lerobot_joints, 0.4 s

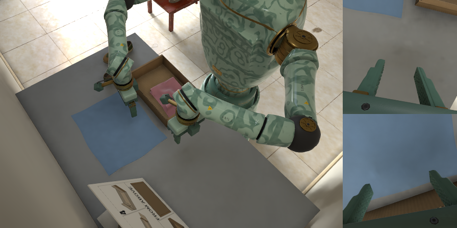R joints 106 14 -100 76 -115 97 -138, 574 -47 64, -1 1 -100, -16 -99 -1, 93. L joints 108 46 -91 108 129 -111 8, 507 204 123, 0 -1 -100, -100 0 0, 50. Torso joints 211. Base. Camera 801 499 926, -33 -41 -85, -80 60 2
{"right_j1.pos": 106.1, "right_j2.pos": 13.8, "right_j3.pos": -99.9, "right_j4.pos": 76.4, "right_j5.pos": -114.7, "right_j6.pos": 97.3, "right_j7.pos": -138.4, "right_grip.pos": 85, "left_j1.pos": 107.9, "left_j2.pos": 45.6, "left_j3.pos": -90.7, "left_j4.pos": 107.5, "left_j5.pos": 129.2, "left_j6.pos": -110.7, "left_j7.pos": 7.9, "left_grip.pos": 45, "t1.pos": 211.2, "forward.pos": 0.0, "left.pos": 0.0, "turn_left.pos": 0.0}

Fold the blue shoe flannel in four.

{"right_j1.pos": 105.5, "right_j2.pos": 15.2, "right_j3.pos": -99.0, "right_j4.pos": 74.0, "right_j5.pos": -115.5, "right_j6.pos": 98.1, "right_j7.pos": -126.6, "right_grip.pos": 41, "left_j1.pos": 106.2, "left_j2.pos": 38.8, "left_j3.pos": -90.3, "left_j4.pos": 98.1, "left_j5.pos": 127.5, "left_j6.pos": -110.2, "left_j7.pos": 5.0, "left_grip.pos": 45, "t1.pos": 211.1, "forward.pos": 0.1, "left.pos": -0.1, "turn_left.pos": 0.0}
